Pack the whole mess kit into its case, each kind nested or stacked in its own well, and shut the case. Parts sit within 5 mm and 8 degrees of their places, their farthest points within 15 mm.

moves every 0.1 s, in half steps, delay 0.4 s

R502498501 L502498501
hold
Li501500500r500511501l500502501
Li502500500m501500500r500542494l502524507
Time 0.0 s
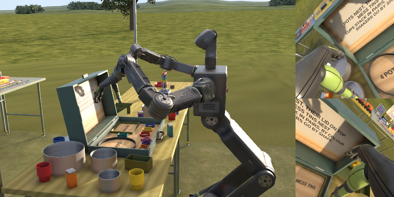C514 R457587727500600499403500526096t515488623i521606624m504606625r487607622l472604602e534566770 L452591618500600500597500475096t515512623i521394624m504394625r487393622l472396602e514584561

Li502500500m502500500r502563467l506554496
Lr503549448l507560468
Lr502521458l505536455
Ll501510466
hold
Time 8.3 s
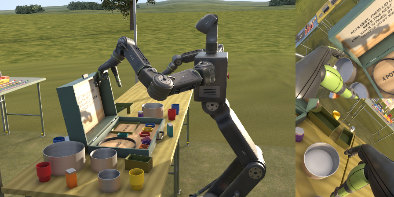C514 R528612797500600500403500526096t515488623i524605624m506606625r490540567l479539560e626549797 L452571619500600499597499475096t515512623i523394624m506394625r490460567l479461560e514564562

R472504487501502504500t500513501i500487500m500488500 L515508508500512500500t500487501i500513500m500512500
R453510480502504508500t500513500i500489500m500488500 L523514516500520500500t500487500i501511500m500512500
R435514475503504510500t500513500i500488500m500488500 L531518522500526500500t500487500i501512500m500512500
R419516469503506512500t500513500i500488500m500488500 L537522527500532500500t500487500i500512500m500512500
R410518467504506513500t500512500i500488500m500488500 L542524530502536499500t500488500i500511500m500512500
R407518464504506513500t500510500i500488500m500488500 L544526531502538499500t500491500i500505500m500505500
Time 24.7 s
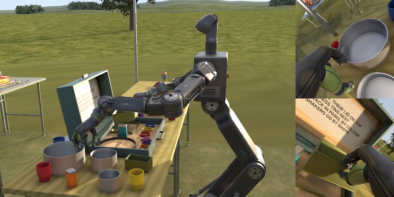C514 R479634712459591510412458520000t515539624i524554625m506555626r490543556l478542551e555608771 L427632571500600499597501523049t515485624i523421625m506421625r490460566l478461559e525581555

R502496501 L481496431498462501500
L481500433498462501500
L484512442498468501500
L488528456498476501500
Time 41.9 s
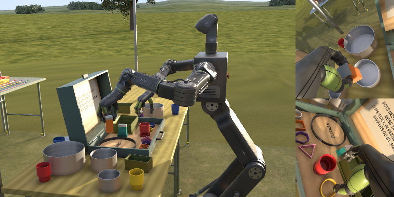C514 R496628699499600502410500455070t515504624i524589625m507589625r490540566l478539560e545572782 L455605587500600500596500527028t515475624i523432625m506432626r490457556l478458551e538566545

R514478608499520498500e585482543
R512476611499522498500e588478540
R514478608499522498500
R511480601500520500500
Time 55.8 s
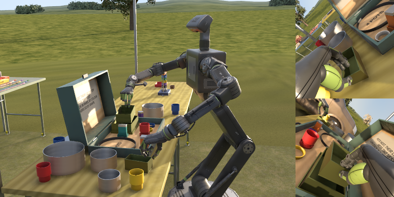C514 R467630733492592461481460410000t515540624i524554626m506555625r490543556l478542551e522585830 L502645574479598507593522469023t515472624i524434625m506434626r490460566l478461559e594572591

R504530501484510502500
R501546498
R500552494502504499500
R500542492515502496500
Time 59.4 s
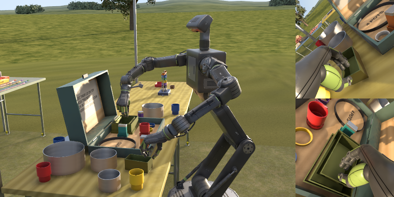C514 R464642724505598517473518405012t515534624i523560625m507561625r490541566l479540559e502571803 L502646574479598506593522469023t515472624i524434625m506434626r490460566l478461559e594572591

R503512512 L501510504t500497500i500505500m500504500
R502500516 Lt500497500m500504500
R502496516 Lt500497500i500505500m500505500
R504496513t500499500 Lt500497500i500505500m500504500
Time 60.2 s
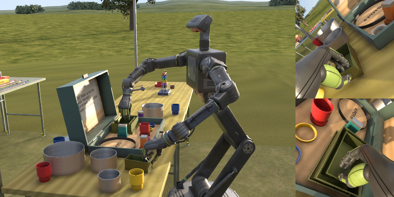C514 R467647727505598517473517405011t515535624i523560625m507561625r490541566l479540559e503573806 L502652575479597507593522469005t515465624i524444625m506445625r490460566l478461559e592577592

R501474498 Lt501491496i498504497m499506497r500499498l501500498
R501454504t500501500 L502490501t502486494i498507496m499509496r500500497
R500432508500502500500 L502476501501500502500m499507497r500500497l501500497
R496416524500508500500t500489500i500512500m500512500e505452526 L501452504501500504500r500500497
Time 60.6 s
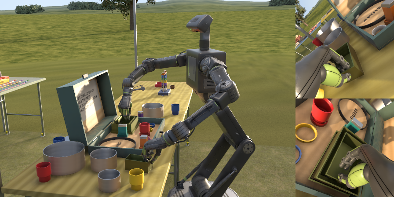C514 R467646726505598517473517405013t515533624i523560625m507561625r490541566l479540559e503573805 L502652575479598507593522469001t515462624i524447626m506446626r490460566l478461559e592577592

R490414546499514502500t500479500i500520500m500520500e514452542 L500428508502502506500r500500497l500500498
R485428573497522503500e524462558 L497410519502506506500t501488496m500507496r500500497l500500498
R481456595496528501500e536478569 L492402538502512506500
R476478608496532501500e543490571 L483410559504518505500m500508495r500499497l500499498
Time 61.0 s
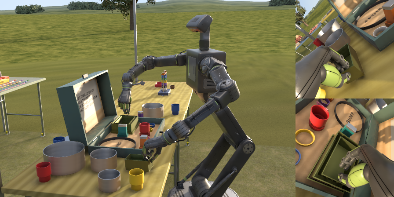C514 R466633728505598517470517406018t515531624i523563625m507564625r490541566l479540559e504566809 L502648575478597507592523469000t515461623i524448625m506447625r490460562l479460556e594574592

R472490609497534503500e546496568 L476428577504524505500
R474496609497534503500e549502563 L470452593503530503500
R474496609497534503500e547500556 L468472600501534502500r500499498l500499498
R474494609497534503500e545494550 L466482603501536502500
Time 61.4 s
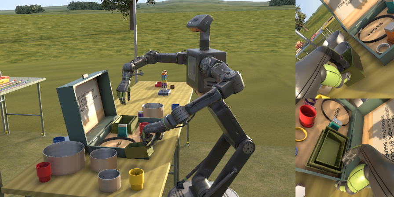C514 R462622746506599513452514413053t515513624i523580625m507580625r490541566l479540559e511561823 L500629582475596510589527462000t515461623i524447625m507447625r490460559l479460554e597563591

R475494611497534503500 L466492607500536500500
R472494609497534503500 L466492607501536502500r499499499
R468494609497534503500 L466492607501536502500
R465496605497534503500 L465492605502536501500
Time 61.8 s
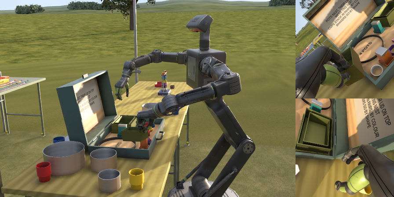C514 R456622772507599508429511430053t515512624i523580625m507581625r490541566l479540559e522560836 L492623606478596518575529440000t515461623i524447625m507447625r490459557l478459551e592569591

R458496603497534505500 L465492605502536499500e422538524
R451494601497536505500 L466494607500536500500
R446494596499536504500 L466492607501536502500
R442498591499534504500 L465494605501534502500
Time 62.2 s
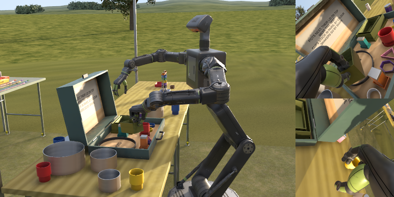C514 R450621792506600504415508447053t515512624i523580625m507581625r490541566l479540559e530561843 L485622626482596523559529424000t515461623i524447625m507447625r490458556l478459551e580580594

R437498588500532506500e474502482 L465492605500534500500
R438510584500532506500e468504476 L467492605500536500500
R442532574500530506500e462514469 L467492605502536501500
R456558558501524504500 L467494605502534501500
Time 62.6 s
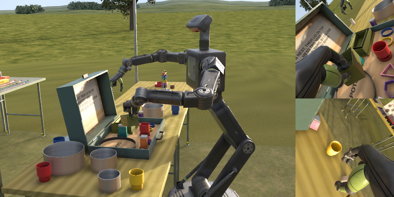C514 R438621813504600501404504471053t515512624i523580625m507581625r490541566l479540559e530562843 L477621649489596527537529411000t515461623i524447625m507447625r490458556l478459551e562587602

R473574537501516504500 L465494605500534500500e409494582
R488570516 L466492603500534500500e409482592
R499554504 L467494605501536502500
R504530499 L472510595501532502500
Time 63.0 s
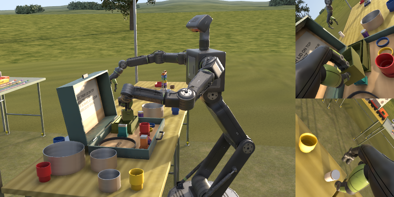C514 R426628829501600500400501492053t515512624i523580625m507581625r490541566l479540559e523565837 L470620672496596529512529405000t515461623i524447625m507447625r490458556l478459551e542590615

R505512496 L479534574501524502500
L488550545500516500500
L497544518
L501530502
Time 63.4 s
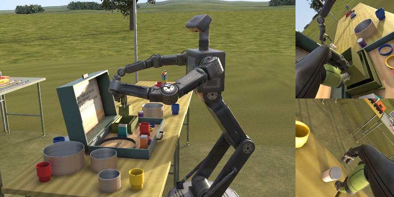C514 R424640832500600500400500495053t515512624i523580625m507581625r490541566l479540559e521570834 L462621694504596529487529405000t515461623i524447625m507447625r490458556l478459551e525586637

R503496497 Lt502488496i498507498m498509495r500499500
L504500499
hold
hold
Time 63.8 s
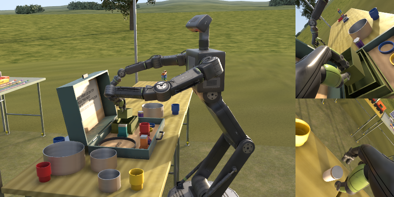C514 R424640832500600500400500495053t515512624i523580625m507581625r490541566l479540559e521570834 L460630700506596528481529406000t515461623i524447625m507447625r490458556l478459551e521588647

hold
hold
R505496495 L505496495
R504494493
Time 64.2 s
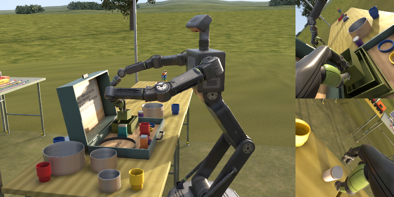C514 R424640832500600500400500495053t515512624i523580625m507581625r490541566l479540559e521570834 L460631700506596528481529406000t515461623i524447626m506447625r490457556l478459551e521588647

R505494495500502500500
L504498499
hold
hold
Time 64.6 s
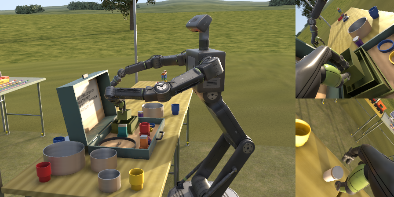C514 R424640831500600500400500495053t515512624i523580625m507581625r490541566l479540559e521570834 L460631699506596528481529406000t515461623i524447626m506447625r490457556l478459551e521588647

R502502499 L504500499504500499500
R503510497 L504504499508502498500
R503522497 L506510498514502498500t501488496i498508497m500508496
R504532499t500502500i500499500m500499500 L505516496520504497500
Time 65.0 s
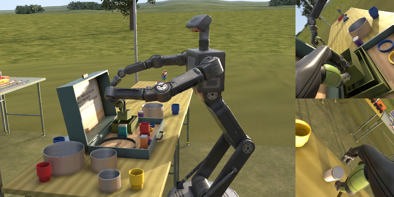C514 R424640831500600500400500496053t515512624i523580625m507581625r490541566l479540559e521570834 L460631699506596528481529406000t515461623i524447626m506447625r490457556l478459551e521588647

R504530499500498500500t500512500i500489500m500489500 L506530500517504495500
R503524497t501506500i500498500m500498500 L505544505510504497500
R501514498t500504500i500495500m500495500 L506546507498502501500
Rt500503500i500495500m500495500 L508534508483500505500
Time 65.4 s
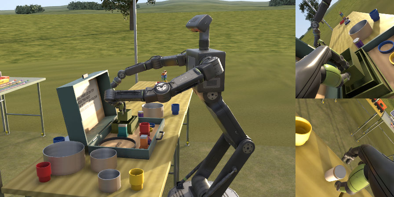C514 R424645831500600500400500496053t515513624i523580625m507580625r490541566l479540559e520573832 L460633700508593537480538410000t515461623i524447626m507447625r490457556l478459551e521589650

R504496499i500495500m500495500 L510522506469500509500
Rt500504500i500497500m500497500 L509512502465500510500
Rt500502500 L505506505463500510500e500492479
Rt501508499i500496499m499496499r500500498l500500498 L506506507463500508500
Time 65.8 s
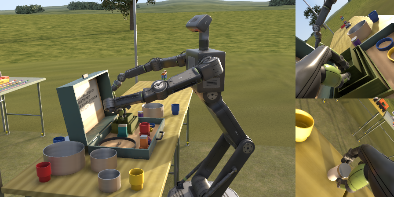C514 R424650831500600500400500495038t515520624i523572625m507573625r490541566l479540559e519575831 L460643701509593536479537410000t515461624i524447626m507447625r490457556l478459551e519589658

Rt501514497i499493498m499494498r500500497 L506506507463500508500
Rt501514497m500494498r500500497l501500497 L504506507465500510500
Rt501515496i499491498m500492498r500500497 L504506505465500510500i499505497
Rr500500497l501501498 L505506503469500509500
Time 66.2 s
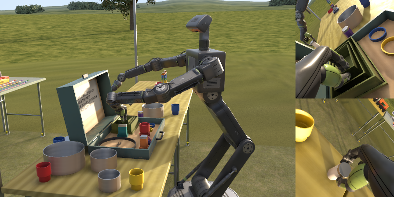C514 R424649831500600500400500495033t515522624i524571625m506570625r490541565l479540559e519576831 L461646701503600509477509403000t515462624i523448625m507448625r490457556l478459551e520590652

R503486497r500500497l500500498 L505504503475500507500
R503472497t501515497m500493498r500500497l500500498 L504504501483500505500
R509450495 L502500501488500503500t500493498i499502500m499503499
R519428493502502499500r500501497l500501498 L504498501t500499500i500500501m500500501
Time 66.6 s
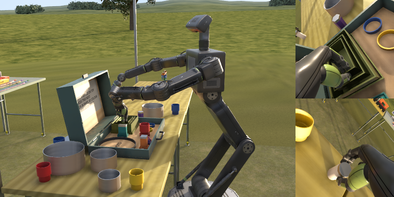C514 R424649831500600500400500495031t515523624i524570625m506569625r490541562l479540556e519576831 L461648702496599483477483404000t515462624i524449624m507449624r490457556l478459551e519587653

R536416486500504500500e534448540 L505496503t500502500i500498500m500498500
R562420476500506500500t501513497i499493499m500494498l500501498 Lt500503500i500495500m501496500
R583432471499508498500t501512497m500495498r500501499 L504490501t500503499m500495499
R594440465499510498500t501511498i499494499r500501499l500501499 L504478501502500499500i500497500m500497500
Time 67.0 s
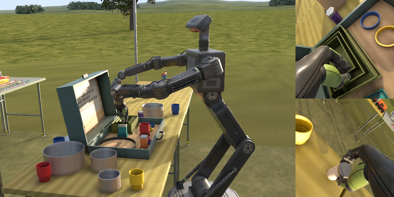C514 R425640831500600501400500496031t515523624i524569625m506569625r490541559l479540553e522570835 L461648702494596474478473406001t515464624i523448625m507449625r490457556l478459551e518586654

R594448465499510498500t501510498m500496499 L504468505506500498500t500499500i500497500m500495500r500501502l500501501
R586456468499508498500r499501499 L506466513510500497500t500499500
R571464472499508498500t501509498i499495499 L508472521512500497500l500501503
R550472480 L508484523510500497500i500498500m499499501r500501506
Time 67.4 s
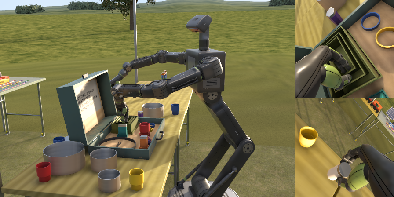C514 R440625825500600501400500502031t515523624i524569625m506569625r490542557l478541551e536561847 L461647703494597475478474406008t515467624i523443625m507444624r490457556l478459551e518585654

R530484488499502498500m500496499 L507496519506500498500l501501506
R513492494t501510498i500494499 L505500509
Rt501512498m500495499 L502498501r500500502l501501504
Rm500495498 Lr500500502
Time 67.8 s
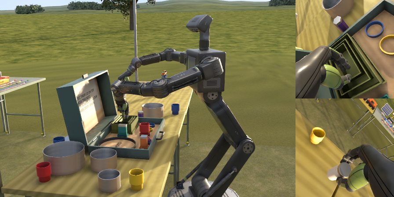C514 R455618820500600501400500507032t515522624i523570625m506569625r489543556l478542551e547560852 L462641707496598481477481405011t515466624i523441625m507440625r490459560l478460554e518585654

hold
Rt501509499m500496499 L503504497r500500501
Rt501508499i499495499m500497499 L501514498
Rt501507499i499496499 L499522498501500502500
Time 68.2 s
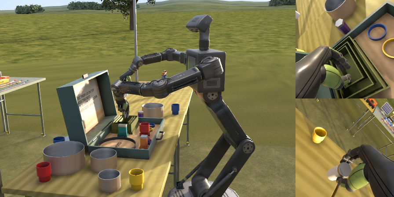C514 R457617819501600500400501508031t515523624i524570626m507569625r489543556l478542551e548560853 L463642708497598482477482404011t515466624i523440625m506440625r490459564l479461559e518585655

Rt501505499m500498499r500500501l501499501 L499522496
Rt500504499i499497499r500499502l501499502 L499516490
Rm500499499r500499503l501499502 L501506487
Rt500507499m500498500l501499502 L500500485
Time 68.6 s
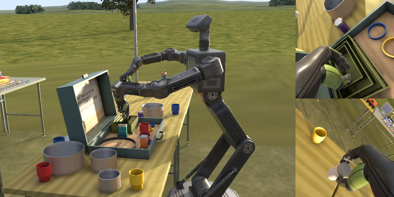C514 R457617819501600500400501508032t515522625i524570626m507569625r489543556l478542551e548560853 L462644708496598482477482404011t515466624i523440625m506440625r490459565l479461559e518586655

Rt501512498i499495499m500496499 L500496485
Rt502516496i499492498m500494498r500501499l500501499 L501496489t500501501
Rr500501498l500501498
Rt501513497r500501498 L502496499
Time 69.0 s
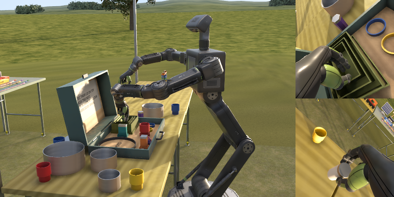C514 R457617819501600500400501508033t515522624i524570625m507569625r490542559l479541553e548560853 L462647706496598482477482404011t515466624i523440625m506440625r490459565l479461559e519587655

Rt501512498i499493499r500501498 L503492503
Rm500495499l500500499 L504484505e495488504
L505472503e493482498
Rt501511498 L505452496500498500500
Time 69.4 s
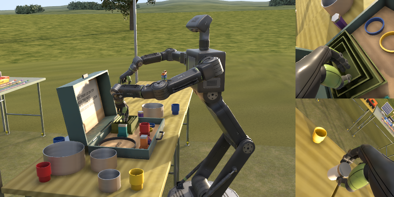C514 R457617819501600500400501508031t515523624i524570625m507569625r490542557l478541552e548560853 L461647705496598482477482404012t515467625i523440625m506440625r490459565l479461559e519587655

Rt501508498i499495499m500496499 L509428489502496499500
Rt501506499i499496499m500497499 L524422468504492499500
Rt500505499m500498499r500499501l501500501 L545434444504484501500
Rr500499502 L560454423504478501500
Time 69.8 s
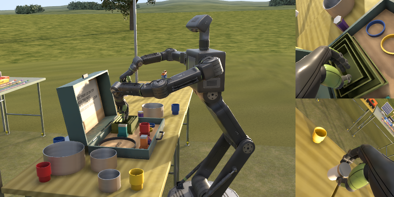C514 R457617819501600500400501508032t515523624i524570626m507569625r490543556l478541551e548560853 L462641706496598482478482404012t515467625i523440625m506440625r490459565l479461559e518584653

R503496497t500507499 L567472413506474498500e562500387
Rt501510498i500495499m500497499 L570482410508472498500e573500390
Rt501511498m500496499r500501499 L570482410508472498500
Ri499494499r500501498l500500499 L571484412508474498500
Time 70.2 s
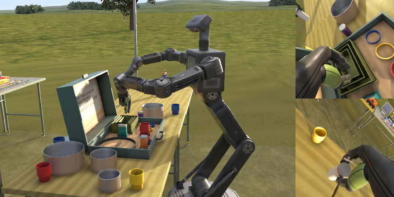C514 R457617819501600500400501508033t515522624i523570625m507569625r490542557l478541552e548560853 L470627696497599485488484402012t515467625i523440625m506440625r490459565l479461559e524582635

L570482410506474498500
Rt501510498 L572484409506474500500
L570484410506474500500
Rt501508499i499495499m500497499l500501500 L570484410506472500500
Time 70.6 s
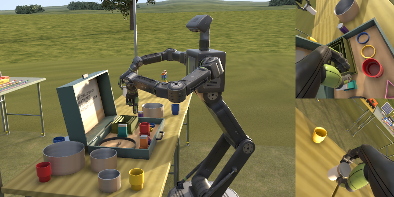C514 R457617819501600500400501508032t515523624i524570626m507569625r490543557l478541552e548560853 L485624677500599490508490401012t515467625i523440625m506440625r490459565l479461559e542581612

L570484410506472500500
L567484413504474501500
Rt501507499l501500500 L561486421504478501500
Ri500496499m500498500r500500501l501499501 L551488436504482501500
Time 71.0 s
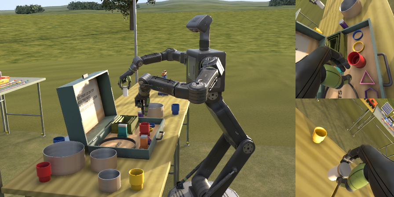C514 R457617819501600500400501508032t515522624i523570626m507569625r490543556l478541551e548560853 L500621658501600495528495404012t515467625i523440625m506440625r490459565l479461559e565577597

Rt501506499 L537492454504486501500
Ri500497499r500499501l500499501 L520494474502492499500
Rt500505499m500498499r500499502l500499501
Rl501499502 L504498499
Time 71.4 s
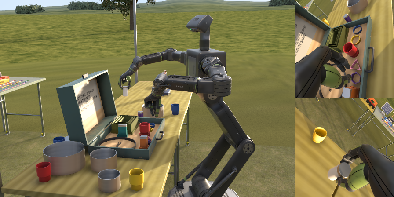C514 R457617819501600500400501508032t515522625i523570626m507569625r490543557l478542551e548560852 L513618642500600498544499410012t515467625i523440625m506440625r490459565l479461559e589567591

hold
Rt501509498i499495499m500497499 L502498499
Rt501512498i499494499m500496499r500500499l500501499 L502498499 B500502499
Ri499493499m500495499r500501498l500501498 B499506496
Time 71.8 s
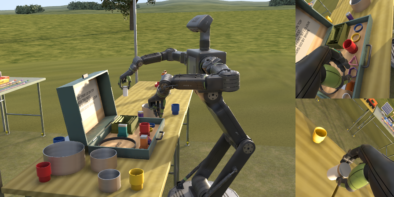C514 R457617819501600500400501508033t515522624i524570625m507569625r490542559l478540553e548560852 L515617639500600499547499412012t515467625i523440625m506440625r490459565l479461559e593564591

Rt501512498 B498513490
Rt501510498r500501498 B497521485
Rt501508499i499495499m500497499l500501499 B497528480
Rt501506499i499496499m500498499 B496534476
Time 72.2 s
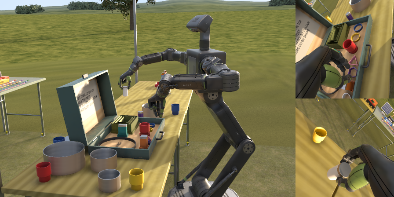C514 R457618819501600500400501508032t515523624i524570626m507569625r490542558l479541553e549560852 L515617638501600499547499412012t515467625i523440625m506440625r490459565l479461559e593564590

Rt500504499i499497499m500499499r500499501l500500501 B495540471
Rt500504499r500499502l501499502 B494545468
Rt500504499r500499503l501499503 B494551464
Rt501508498i500496499m500497499 B494555461
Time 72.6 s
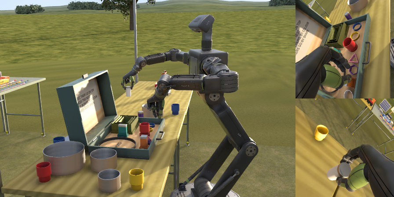C514 R466617816501600500401501514032t515522625i524570626m507569625r490543557l478542551e559560843 L513617632501600499542499409012t515467625i523440625m506440625r490459565l479461559e588564579

Rt501513498i500494499m500495499l500500501 B494559457
Rt501516496i499492498m499493498r499500498l500500498 B494562455
Ri499491498 B494565453
Rt501515497r500501497l500501498 B494568452
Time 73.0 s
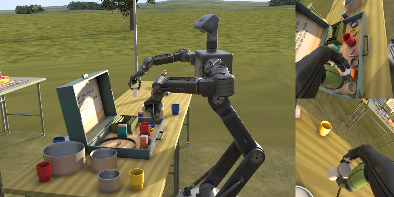C514 R481617808501600500403501524033t515522624i523570625m507569625r490542560l479541554e576560825 L509617620500600499532499405012t515467625i523440625m506440625r490459565l479461559e578564560

Rt501513497 B493568452
Ri499492498m500494498l500501499 B493568451
Rt501512498 B493568451
Rt501511498i499493499m500495499 B494566452
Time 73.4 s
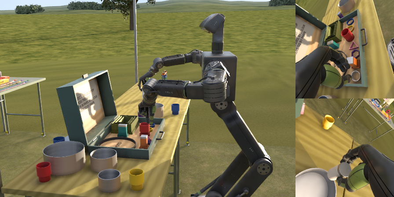C514 R499617796501600500407501537031t515523624i524570625m506569625r490542557l478541552e596560800 L501617606500600499518499402012t515467625i523440625m506440625r490459565l479461559e560564536

B494565454
Rt501510498i499494499m500496499 B494562455
Rt501509499i499495499m500497499 B494559458
Rt501507499m501498499 B494555460
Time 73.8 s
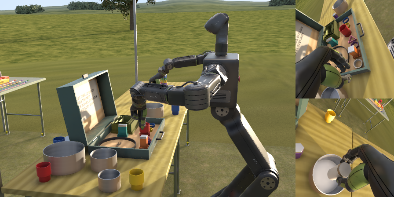C514 R517617780501600500414501550031t515523624i524569625m506569625r490543556l478542551e613560770 L490617592500600499504499400012t515467625i523440625m506440625r490459565l479461559e539564515

Rt501506499i499496499r500500501l501499501 B494550464
Rt501505499i499497499m500499499r500499502l501499502 B495546467
Rt501504499m500499500r500499503l501499503 B495540472
Rt501506499m500498500 B496534476
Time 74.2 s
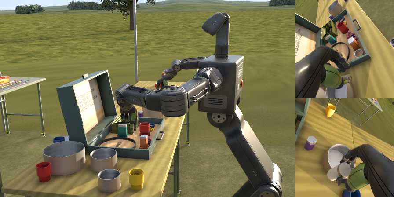C514 R529617764501600500421501561032t515522625i524569626m506569625r490543556l478542551e624560742 L479617581500600499491499400012t515467625i523440625m506440625r490459565l479461559e518564498

Rt501510498i500495499m500496499 B496527480
Rt501515497i499492498m500494498r500500499l500500499 B498520485
Rt501514497r500501498l500501498 B498513490
Rt501513497r500501497 B499507495
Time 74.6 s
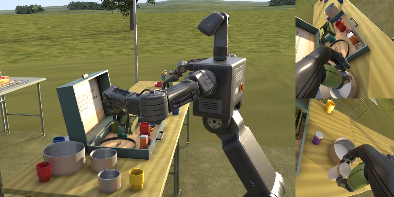C514 R537617752501600500426501568033t515522624i523570625m507569625r490542559l479541554e630560722 L471617574500600499482499402012t515467625i523440625m506440625r490459565l479461559e502564488

Rt501512498i499493499l500501498
hold
Rm500495499
Rt500510498i499494499m500496499r499501499
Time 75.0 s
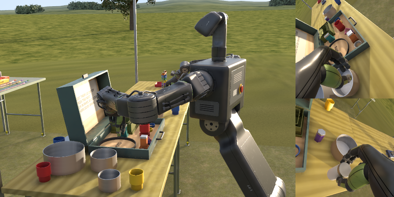C514 R540617748501600500429501570031t515523624i523569625m507569625r490543558l478541552e631560714 L468617572500600499479499402012t515467625i523440625m506440625r490459565l479461559e496564485

Rt500507499i500495499m500497499
Rt500505499i500496499m500498499r500500501l500500501
Rt500504499i500497499r500499502l501499502
Rt500504499m500499499r500498503l501499503
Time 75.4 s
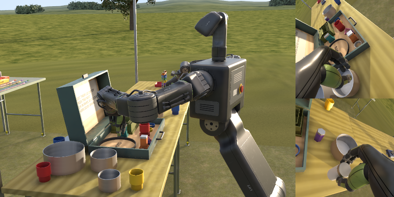C514 R540617748501600499429501570032t515523624i523570626m507569625r490543556l478542551e631560715 L468617573500600499479499402012t515467625i523440625m506440625r490459565l479461559e497564485

Rt501506499m500499500r500499503
Rt501510498i499495499m500497499r500500501 Lt500502500i500498501m500498500
R499496488500496500500t502515497i499493498m500494498r500500499l500500499 L498498499502496501500t500505500i500495501m500494500
R492496473500492500500t502515497i499492498m500493498r500501498l500500498 L491500498502492501500i500495500
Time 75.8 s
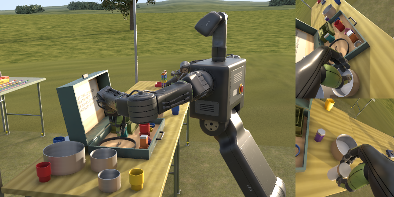C514 R540617748501600500429501570033t515521624i524569625m507569625r490542558l479541553e631560715 L468617572500600499479499402012t515467625i523440625m506440625r490459565l479461559e497564485

R485496452500488500500r500501497 L481504499504484501500
R477496432500482500500l500501498 L471506502509476502500
R470494415500474500500t501513498m499495499 L463508502511470503500
R465494404500470500500t501512498i498493499 L459508503512468505500
